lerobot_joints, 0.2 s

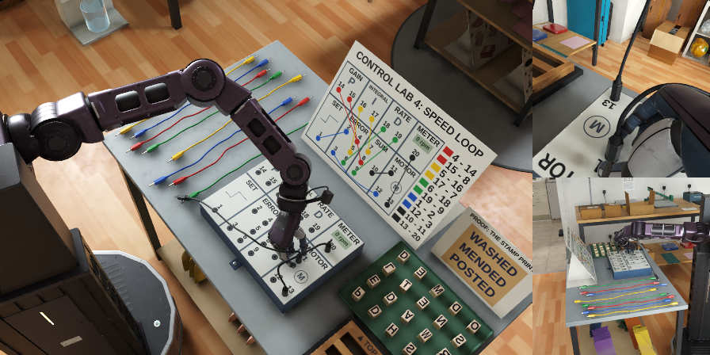R joints -23 97 -127 73 22 48 -49, -273 -553 70, -43 -22 -88, -42 91 -1, 13, tips 13 21 104, 13 58 106, 5 36 62, -8 34 55, -18 33 50. Torso joints 581. Base. Camera -690 -292 1170, 49 -21 -85, -39 -92 1
{"j1.pos": -22.5, "j2.pos": 96.9, "j3.pos": -127.3, "j4.pos": 73.5, "j5.pos": 21.9, "j6.pos": 48.2, "j7.pos": -49.5, "grip.pos": 16, "thumb_x.pos": 12.5, "thumb_y.pos": 21.0, "thumb_z.pos": 104.4, "index_x.pos": 12.8, "index_y.pos": 57.6, "index_z.pos": 105.6, "middle_x.pos": 5.2, "middle_y.pos": 36.1, "middle_z.pos": 62.4, "ring_x.pos": -8.2, "ring_y.pos": 34.2, "ring_z.pos": 54.6, "little_x.pos": -17.8, "little_y.pos": 32.7, "little_z.pos": 49.8, "t1.pos": 580.9, "forward.pos": 0.0, "left.pos": 0.0, "turn_left.pos": 0.0}

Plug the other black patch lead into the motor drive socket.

{"j1.pos": -22.3, "j2.pos": 100.3, "j3.pos": -126.8, "j4.pos": 77.6, "j5.pos": 21.6, "j6.pos": 46.2, "j7.pos": -51.3, "grip.pos": 16, "thumb_x.pos": 12.7, "thumb_y.pos": 20.6, "thumb_z.pos": 104.5, "index_x.pos": 12.7, "index_y.pos": 57.0, "index_z.pos": 105.5, "middle_x.pos": 5.1, "middle_y.pos": 36.1, "middle_z.pos": 62.6, "ring_x.pos": -8.2, "ring_y.pos": 34.3, "ring_z.pos": 54.8, "little_x.pos": -17.6, "little_y.pos": 32.8, "little_z.pos": 49.6, "t1.pos": 581.0, "forward.pos": 0.0, "left.pos": 0.0, "turn_left.pos": 0.0}
